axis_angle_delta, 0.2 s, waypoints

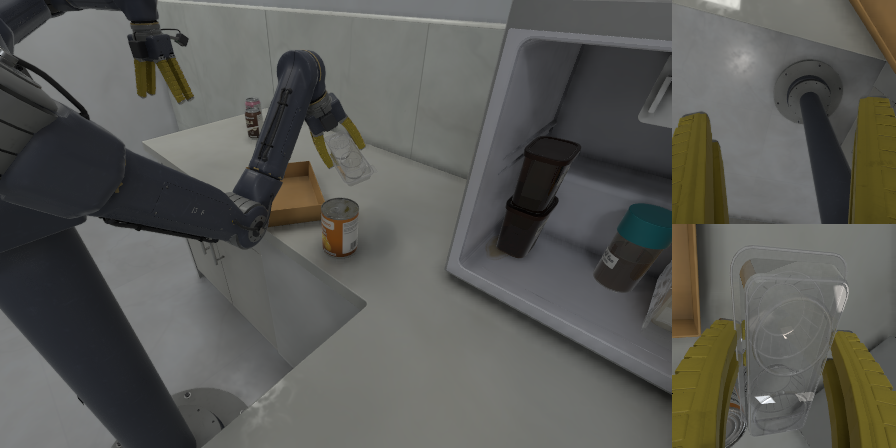R 669 -99 181, 45 -12 -89, 78 -43 45, 73. L 392 302 295, 0 0 -100, 36 -93 0, 110. Camera 76 -684 553, 56 58 -59, 72 -69 0

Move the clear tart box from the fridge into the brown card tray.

right position: -0.7 4.5 -1.2; rotation: 0.72 0.41 -0.56 2.7; gripper: 6.7
left position: 0.0 0.0 0.0
